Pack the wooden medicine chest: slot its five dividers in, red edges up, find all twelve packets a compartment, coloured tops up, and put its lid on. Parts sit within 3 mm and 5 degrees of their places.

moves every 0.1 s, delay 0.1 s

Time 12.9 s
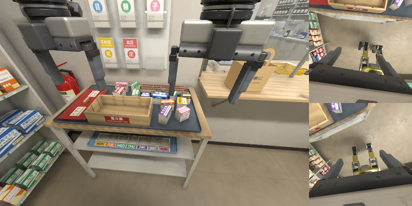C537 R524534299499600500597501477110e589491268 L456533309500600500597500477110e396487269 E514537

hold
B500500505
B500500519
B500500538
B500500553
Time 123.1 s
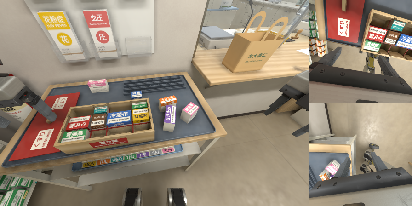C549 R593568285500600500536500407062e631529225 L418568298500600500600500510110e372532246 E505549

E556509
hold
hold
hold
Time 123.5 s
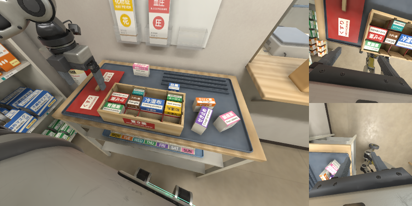C552 R605567254500600500505500400062e623528186 L444567321500600500598500478110e383531286 E523552

hold
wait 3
L500500501
L502500503502500499500
L504501506504500498500
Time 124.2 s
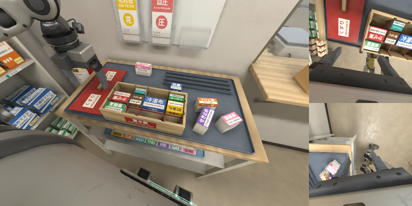C552 R606567253500600500504500400062e623527184 L445567322500600500597500477110e384530288 E523552

L506501511505500497500
L508501515507501496500
L510500518510501495500
L512500522512501494500
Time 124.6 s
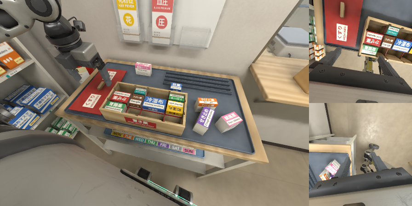C552 R605567253500600500504500400062e623527184 L447567326504600508597498477110e384530288 E523552

L514498526514502494500
L516495529516503493500
L518492531518504492500e501504501
L520489533520505492500e501505502
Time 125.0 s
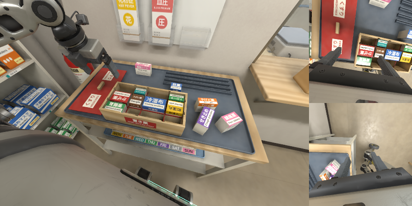C552 R605567253500600500504500400062e623527184 L453566337514595527596494473110e384530288 E523552

L521484534522506492500e500505501
L523479534524508491500
L525475532525509491500
L527470529527511492500e499499500
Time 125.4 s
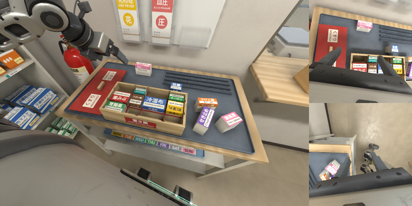C552 R605567253500600500504500400062e623527184 L463558353531576557591493460110e384532288 E523552

L529465525529513493500e500498501
L531461519531516494500e502501502
L533458511532518495500e501501502
L533456502533519496500e501502501
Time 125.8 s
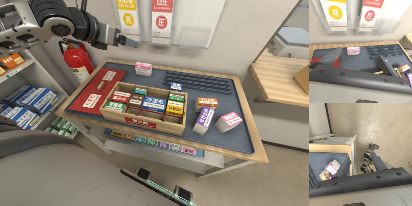C552 R606567253500600500504500400062e623527184 L474545362548548574583504444110e385532289 E523552

L533455494535521498500e502502502
L533457485537522500500e501502502
L532461476538523503500e500502502
L530468468539523506500e503503504
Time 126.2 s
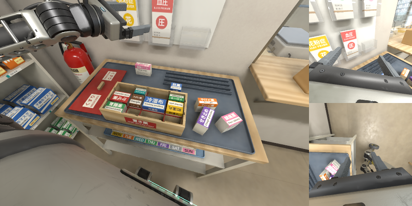C552 R606567253500600500504500400062e623528184 L488527360571508570563536431110e385533289 E523552

L526476464540522509500
L522486461540522511500
L519496460541521514500
L517506460543520516500
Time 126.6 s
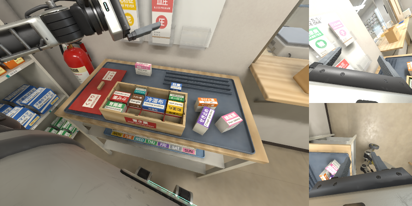C552 R605567253500600500504500400062e623527184 L499516345591486539534579449110e386534291 E523552

L514515461546521517500
L511526463548522519500
L506535467548523520500
L501541472547523520500
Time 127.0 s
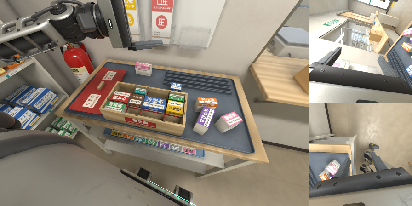C552 R606566253500600500504500400062e623527184 L506522328600498502502600508110e388536294 E523552

L495545479545524520500e508505511
L490546486542525520500e510503513
L485544493539525520500e510501513
L481542499535525520500e512501514
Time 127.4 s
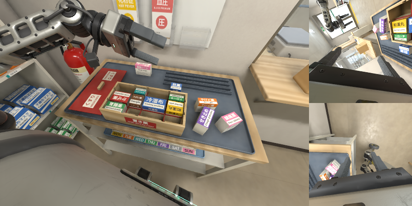C552 R606567253501600500504500400062e623527184 L504541319591535477491570571110e392539299 E523552

L478539505532525520500e512501514
L475535510529524520500e510500512
L473529513526522520500e510498511
L472524516523521520500e510497511
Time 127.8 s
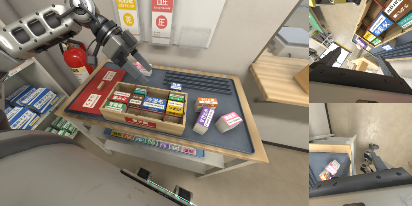C552 R605567253500600500504500400062e623527184 L495558321566571474508527596110e396539304 E523552

L471519518519519520500e509496510
L472513518516517519500e510496510
L473508517514515518500e508496508
L476505516512513516500e507497507
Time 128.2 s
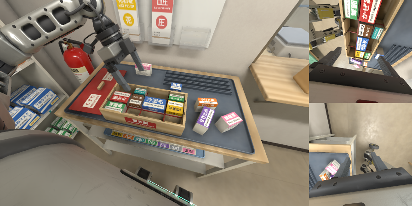C552 R606567253500600500504500400062e623527184 L482566328535592484532504595110e400537308 E523552

L478502515510511515500e506495506
L481500513508510514500
L484499511506508511500
L487499509504506509500
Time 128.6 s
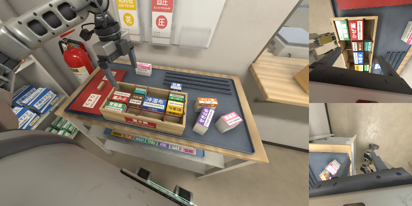C552 R606567253501600500504500400062e623527184 L473567335512599495549499587110e403535311 E523552

L490498507503504507500
L493498504502502505500
hold
L499500501
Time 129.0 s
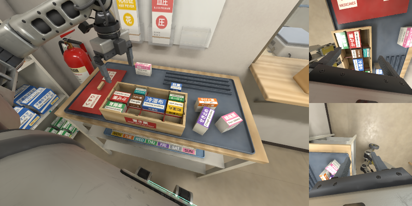C552 R605567253500600500504500400062e623527184 L468567338501600499554500584110e404535312 E523552

hold
hold
hold
L509502496e503496503
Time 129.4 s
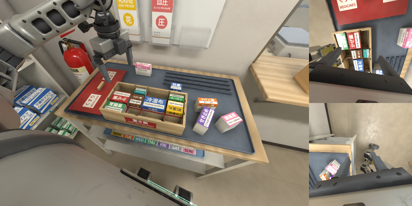C552 R606567253500600500504500400062e623527184 L468567338500600500554500584110e404535312 E523552

L520505492e510495508
L535508487501501500500e523499516
L547511482e533498521
L553513480500500500500e543500523
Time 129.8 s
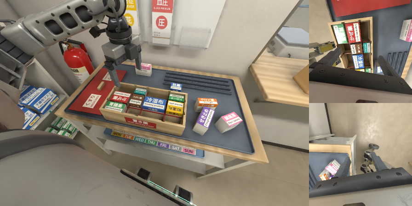C552 R606567253500600500504500400062e623527184 L479569334500600500555500584110e409533316 E523552

L556513479e549502522
L556514479
L556513479
L556513479
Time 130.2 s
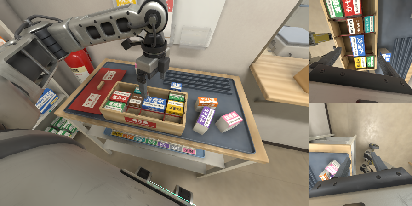C552 R605566253501600500504500400062e623527184 L503575325500600500555500584110e430534325 E523552

L556513479
L556514479
L556514479
L556513479
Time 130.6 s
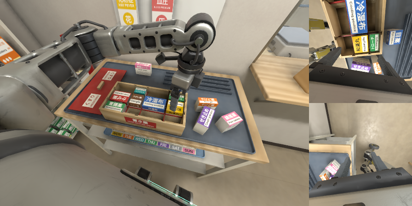C552 R606566253501600500504500400062e623527185 L527581315500600500555500584110e454537328 E523552

L554513480
L543513484
L530514489
L516512495
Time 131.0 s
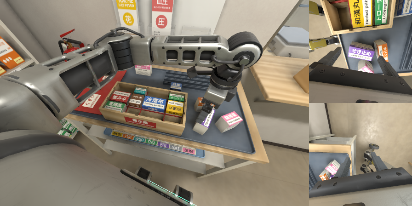C552 R605566253501600500504500400062e622527185 L548586308500600500555500584110e476539323 E523552

L505509498
L500506500
hold
L500501501
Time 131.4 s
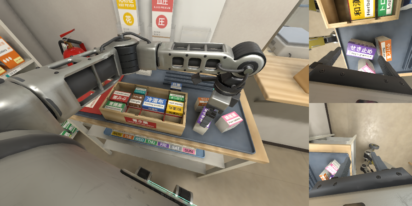C552 R606566253500600500504500400062e623527185 L551590307500600500555500584110e480541321 E523552

hold
hold
hold
L502507500500500500493
L503515500
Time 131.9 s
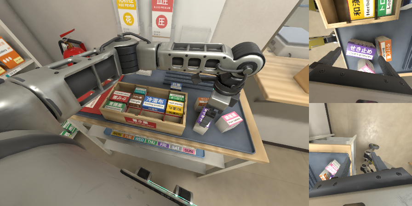C552 R606566253500600500504500400062e623527185 L551590307500600500555500584110e480541321 E523552

L502519500
L501519501
L500513500
L500506500500500500493
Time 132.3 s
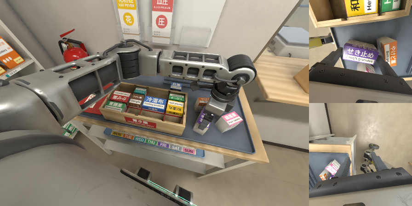C552 R606566253500600500504500400062e623527184 L552598307500600500555500584103e481544320 E523552

L500502500
L500501500500500500495
hold
L500498500
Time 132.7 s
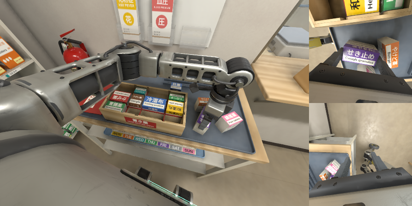C552 R606566253500600500504500400062e623527184 L552599307500600500555500584094e481545320 E523552

L500489500
L499477500500500500497
L497461500
L491450501
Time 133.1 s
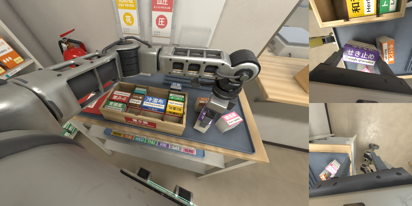C552 R605566253500600500504500400062e623527184 L551592307500600500555500584093e481543321 E523552

L475452502500505500500
L460462502500511500500e467474514
L455478502500522500500e460482513
L457492501500531501500e460492510
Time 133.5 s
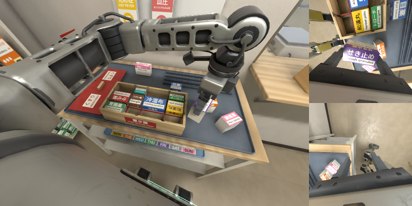C552 R606567253500600500504500400062e623528184 L539574308501600501564499577093e472533325 E523552

L461500501500536501500e465502506
L464501502500537501500e466504504
L465500501499536501500e465502503
L464501501499536501500e464502501
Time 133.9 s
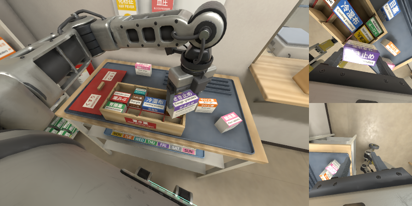C552 R606567253500600500504500400062e623527184 L522574308500600501594500534093e456532328 E523552

L462500502500536500500
L458500502500534500500
L458503501500524501500
L463505501500513501500
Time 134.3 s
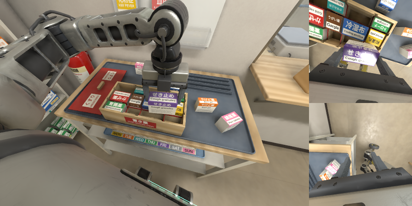C552 R606566253500600500504500400062e623527184 L505573309501600500599499484093e439532328 E523552

L477507501
L491509501
L499507500
L500504500
